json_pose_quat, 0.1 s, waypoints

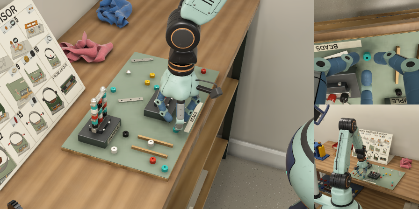R 354 77 51, -1 -1 -100, 60 80 -1, 27, tips 0 -21 146, 18 11 146, -19 11 147. Base. Camera 112 955 815, 25 -74 -62, -94 -35 4
{"arm": {"position": [0.354, 0.077, 0.051], "rotation": [0.004, -0.318, -0.948, 0.005], "gripper": 0.027, "thumb": [0.000, -0.021, 0.146], "index": [0.018, 0.011, 0.146], "middle": [-0.019, 0.011, 0.147]}, "base": [0.000, 0.000, 0.000]}

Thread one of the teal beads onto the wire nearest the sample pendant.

{"arm": {"position": [0.354, 0.077, 0.050], "gripper": 0.028}, "base": [-0.001, 0.000, 0.000]}
